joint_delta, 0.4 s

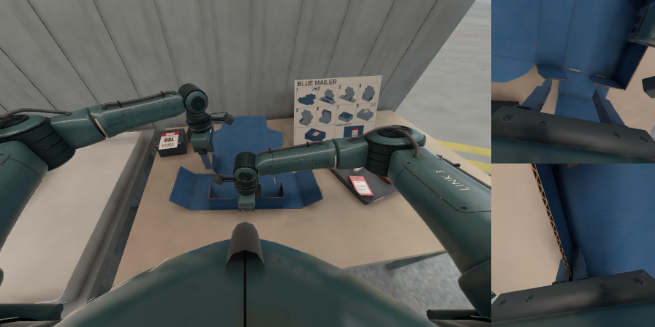R joints 78 14 -105 97 76 -74 -5, 387 -4 20, 1 0 -100, 100 1 1, 3. L joints 83 30 -88 85 86 -86 -34, 514 123 138, 1 -5 -100, -100 -2 0, 75. Torso joints 410. Base. Head 0 47. Camera 106 -1 538, 68 0 -73, 0 -100 0

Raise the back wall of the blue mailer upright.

R483494491479496512495497 L513447495411495476468522 T499 B500500500
